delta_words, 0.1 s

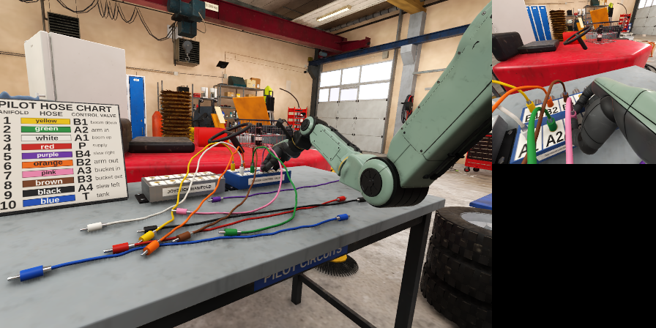R 69 190 933, -62 78 2, 4 1 100, 4, tips 23 39 129, 24 69 132, 8 55 75, -14 52 67. Camera 1100, 1 18 98, 100 -4 0

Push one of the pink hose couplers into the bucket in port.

R up 2 open 2t501498499i500501500m500500499r500500500
